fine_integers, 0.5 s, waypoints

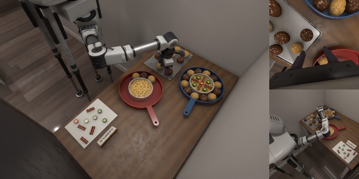R 748 137 77, 1 0 -100, 79 -61 1, 62. Camera 1032 -456 830, -36 40 -84, 75 66 0
74785,13689,7668,28171,13854,138,6186

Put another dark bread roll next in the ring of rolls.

76489,18376,6859,28756,12650,186,6186
